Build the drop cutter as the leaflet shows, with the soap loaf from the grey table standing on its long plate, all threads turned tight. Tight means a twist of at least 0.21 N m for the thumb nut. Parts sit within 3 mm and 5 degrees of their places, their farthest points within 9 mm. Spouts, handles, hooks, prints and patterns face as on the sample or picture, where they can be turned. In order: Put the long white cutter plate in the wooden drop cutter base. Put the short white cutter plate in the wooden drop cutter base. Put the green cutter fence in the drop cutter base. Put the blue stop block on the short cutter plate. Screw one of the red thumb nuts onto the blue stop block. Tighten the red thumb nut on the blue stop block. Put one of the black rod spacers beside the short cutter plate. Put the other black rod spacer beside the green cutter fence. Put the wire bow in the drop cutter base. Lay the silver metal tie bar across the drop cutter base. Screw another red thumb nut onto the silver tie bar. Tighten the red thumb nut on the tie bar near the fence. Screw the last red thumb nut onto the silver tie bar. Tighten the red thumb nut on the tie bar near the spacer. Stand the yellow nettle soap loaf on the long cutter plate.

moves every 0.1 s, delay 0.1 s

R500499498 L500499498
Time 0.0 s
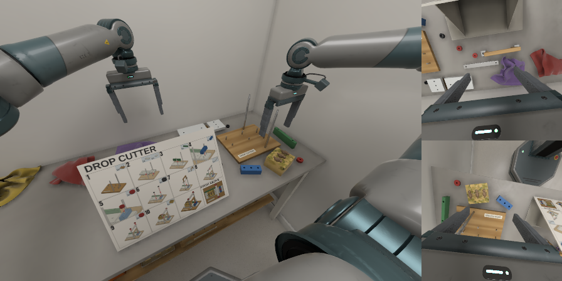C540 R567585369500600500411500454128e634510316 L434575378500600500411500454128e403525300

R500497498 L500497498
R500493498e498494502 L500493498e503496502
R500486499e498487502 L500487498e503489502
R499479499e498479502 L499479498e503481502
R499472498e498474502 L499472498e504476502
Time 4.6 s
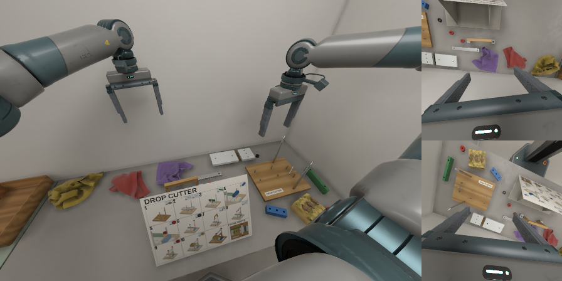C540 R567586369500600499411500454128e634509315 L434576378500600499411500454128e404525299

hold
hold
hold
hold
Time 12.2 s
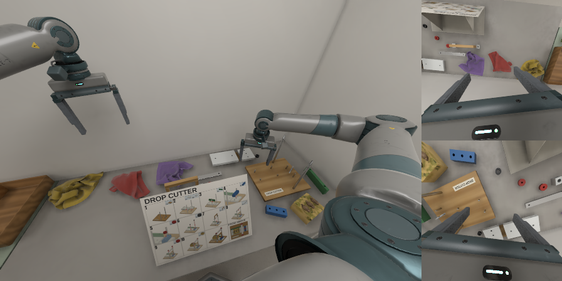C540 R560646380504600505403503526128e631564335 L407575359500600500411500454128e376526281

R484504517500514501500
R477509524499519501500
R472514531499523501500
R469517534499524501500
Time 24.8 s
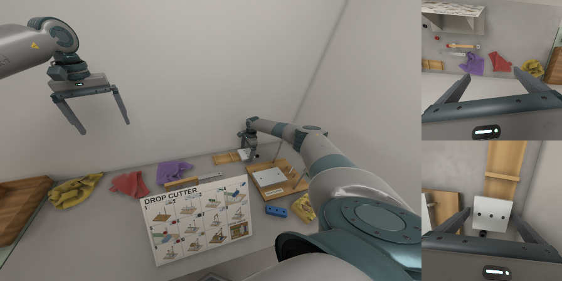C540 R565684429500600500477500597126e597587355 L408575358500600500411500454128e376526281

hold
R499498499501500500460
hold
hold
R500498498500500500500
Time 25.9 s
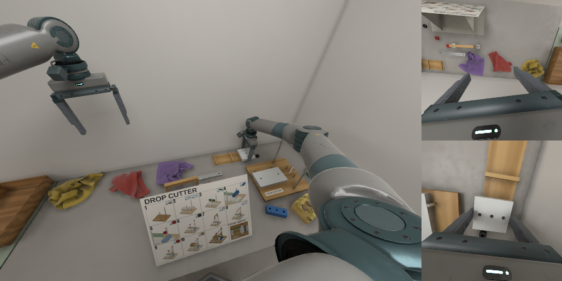C540 R565683429500600500477500597100e597587354 L408575358500600500411500454128e376526281

R507470478
R513470463e541479483
R518471450
R524471441499499500500
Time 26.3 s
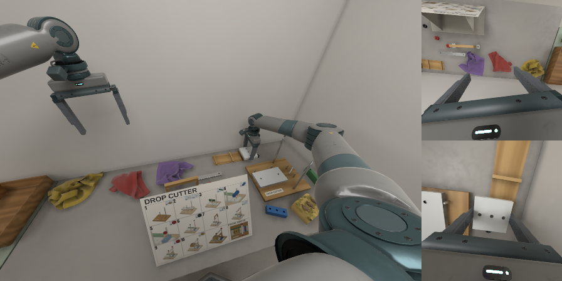C540 R567674423500600501477499597100e606582351 L408575358500600500411500454128e376526281

R527471437
R531470438
R535469441499499500500
R540467445
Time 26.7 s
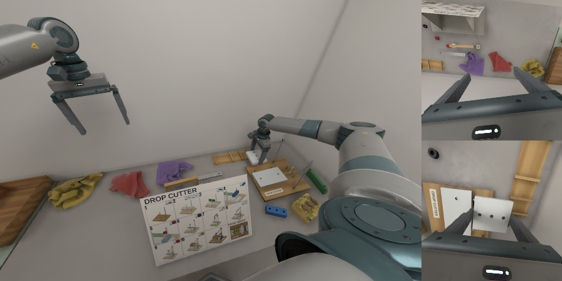C540 R575666405500600501476499597100e623574341 L407575358500600500411500454128e375526281

R545467450
R552469458499499500500
R558474467
R563484477
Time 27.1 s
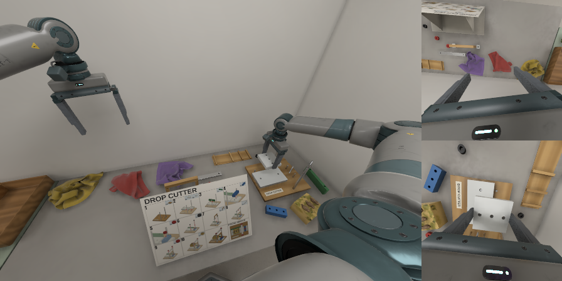C540 R589656390500600501475499597100e638564327 L407575358500600500411500454128e375526281

R567493487500499500500
R569503496500499500500
R569511504
R561517507
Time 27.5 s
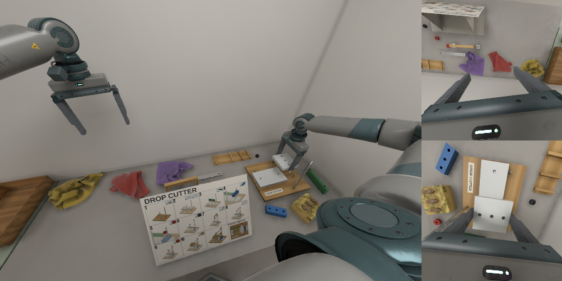C540 R610655387500600500474500597100e646557316 L407575359500600500411500454128e375526281

R549520508
R532522506
R517521503
R507515500500499499500
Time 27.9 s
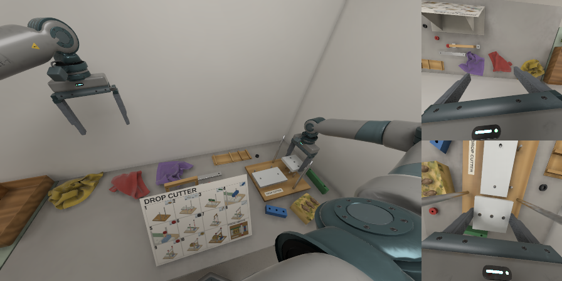C540 R624662389499600500474500597100e646556315 L407575359500600500411500454128e375526281

hold
R500502499
hold
hold
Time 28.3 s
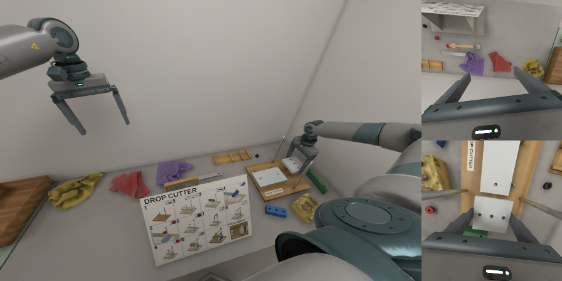C540 R626665390500600500473500596100e646558316 L407575359500600500411500454128e375526281

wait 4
R500498498
R500499498
R500501498501501500500
R500503498
R500505499
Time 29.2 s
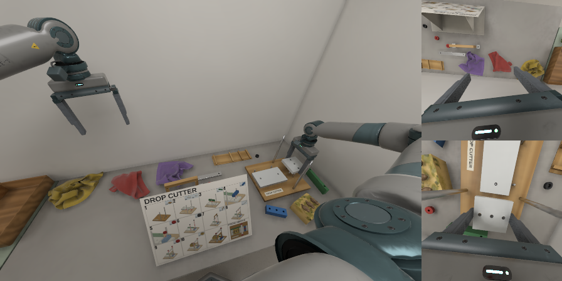C540 R626666390500600500474500596100e645558316 L407575359500600500411500454128e375526281

R500505499500500500500
R500506499
R500506498
R500507498
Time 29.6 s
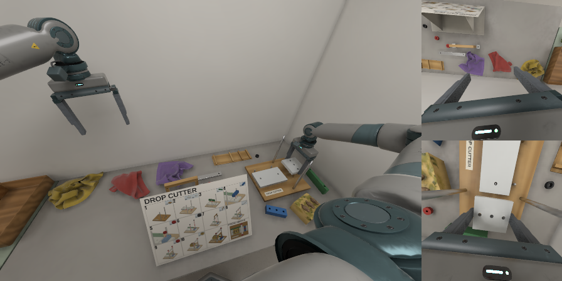C540 R626668390500600500474500597100e645559317 L407575359500600500411500454128e375526281

R499508498
R499509498
R499509498
R499509498
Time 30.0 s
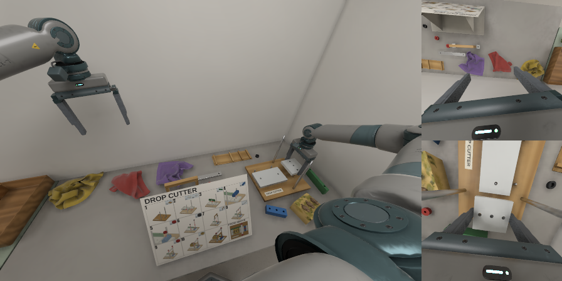C540 R626670390500600500474500597100e645559318 L407575359500600500411500454128e375526282

R499509498
R499509498
R499509498
R499509498
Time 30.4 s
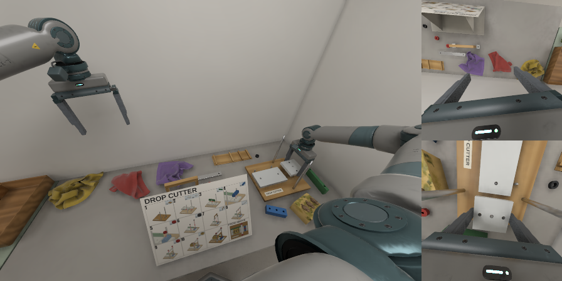C540 R626672390500600500474500597100e644560318 L407575359500600500411500454128e375526282

R499509498
R499509498
R499509498
R499509498
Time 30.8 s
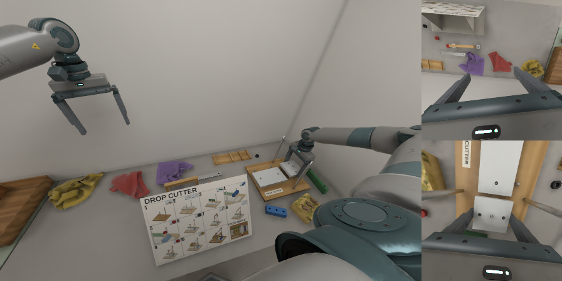C540 R626674390500600500474500597100e644561319 L407575359500600500411500454128e375526282

R499509498
R499509498
R499509498
R499510498
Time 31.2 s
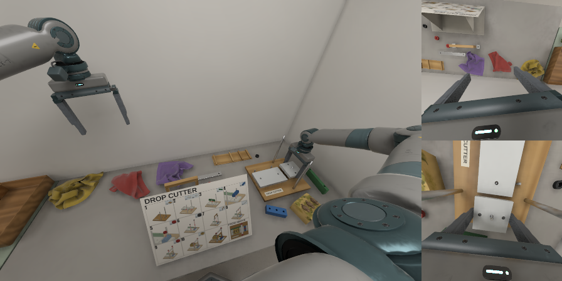C540 R626677390500600500474500597100e643562320 L407575359500600500411500454128e375526282

R499510498
R499510498
R499509498
R499509498
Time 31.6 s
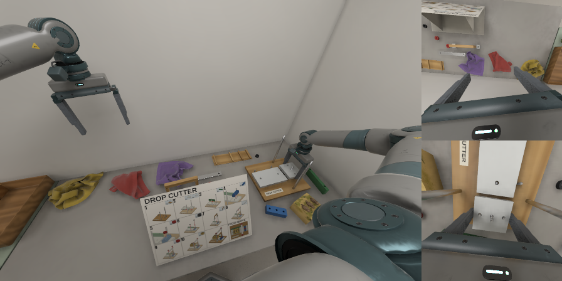C540 R626680390500600500474500597100e642564321 L407575359500600500411500454128e375526281

R499509498
R499509498
R499509499
R499508499
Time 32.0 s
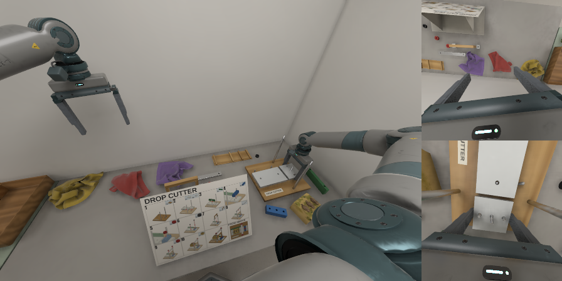C540 R626682390500600500474500597100e642565322 L407575359500600500411500454128e375526281

hold
hold
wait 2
R499501498
R499499498500500500512
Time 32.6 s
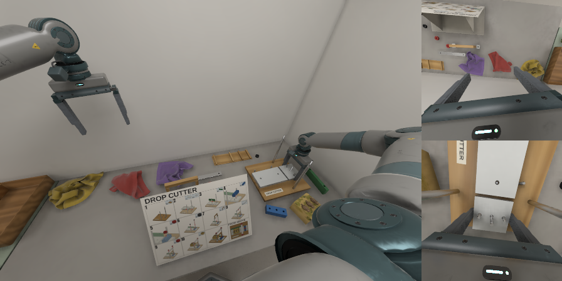C540 R626683390500600500474500597100e642565322 L407575359500600500411500454128e376526282

hold
hold
hold
hold
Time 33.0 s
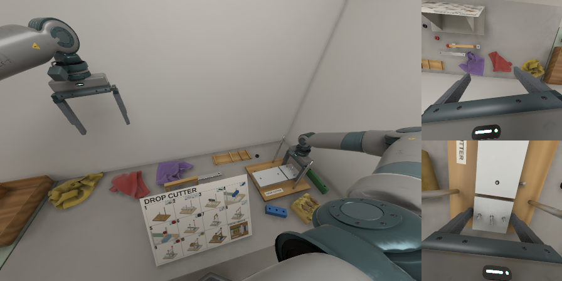C540 R626683390500600500474500597112e641565321 L407575359500600500411500454128e375526281

R500497499
R500498499
hold
hold
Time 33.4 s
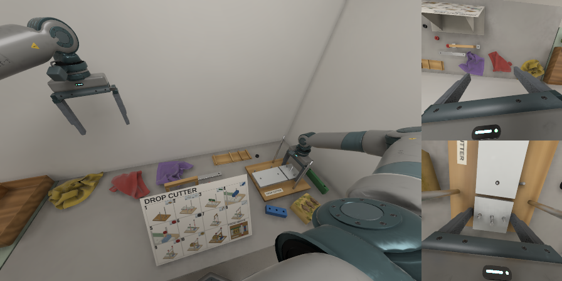C540 R626683390500600500474500597112e642565322 L407575359500600500411500454128e375526281

hold
R499486499
R500473498
R502460499501497500500
R504454497501494500500
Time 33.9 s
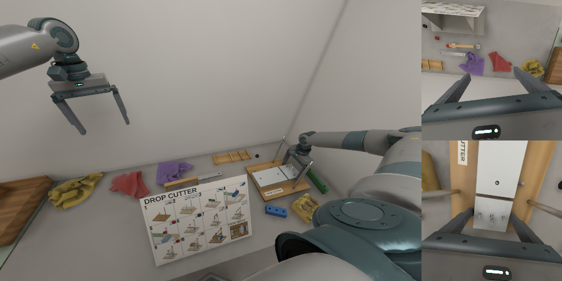C540 R626680390500600500474500597112e642564321 L407575359500600500411500454128e375526281

R509451497500487500500
R513451496500482500460
R515452496500478500460
R517454496500476500460e510487484
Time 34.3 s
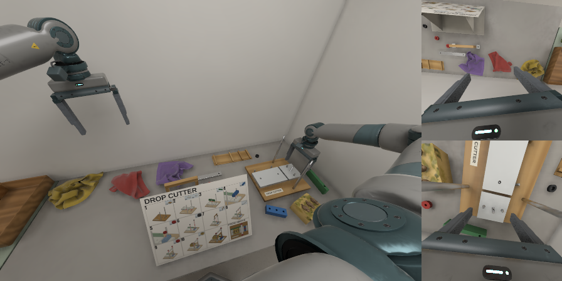C540 R629664389500600501461500592097e647556314 L407575359500600500411500454128e375526281

R518456496500475500461e509490485
R517459496500475500500e507492486
R517463495500475500500e506494489
R517468495500475500500
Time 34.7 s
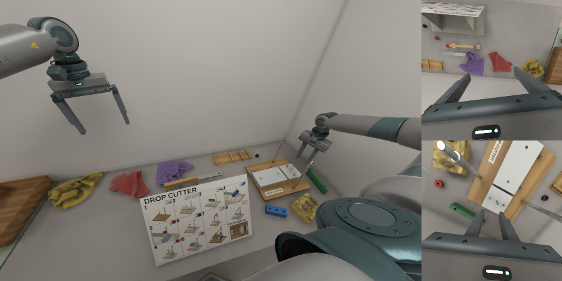C540 R634650389500600501438499579043e649552309 L407575359500600500411500454128e375526281

R517474495500474500500
R516480496500474500500
R515487496500475500500
R515495496500475500500
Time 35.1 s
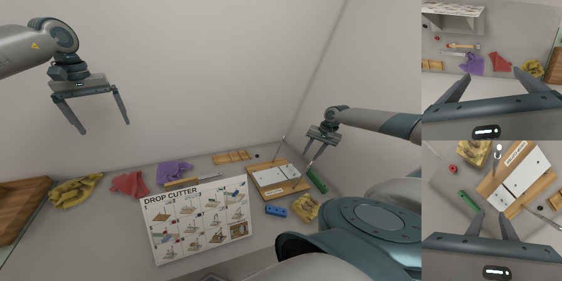C540 R639643388500600501421499561043e651550306 L407575359500600500411500454128e375526281

R513507497500475499500
R513518497500476499500
R513527497500476499500
R514533497500476500500
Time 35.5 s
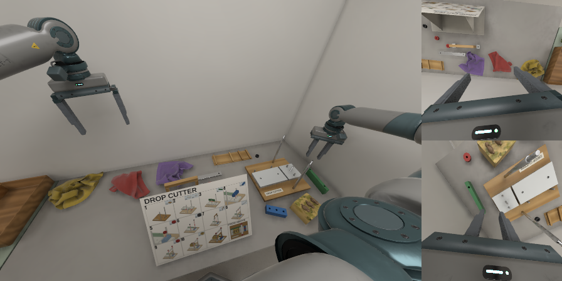C540 R643644387500600500408500538043e651550305 L407575359500600500411500454128e375526281

R517535496500475500500
R521535495500475500500
R525532494501475499500
R527529494501475499500
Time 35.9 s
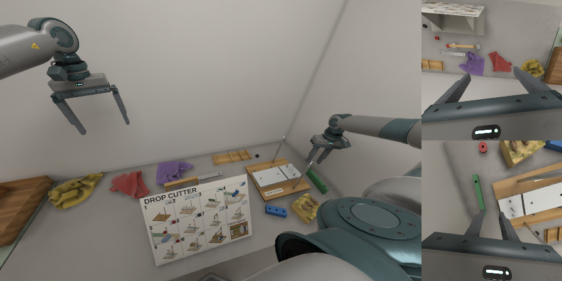C540 R648655386499600500401499513043e650552308 L407575359500600500411500454128e375526281

R525523495501479499500
R521517495500483500500
R514510496
hold
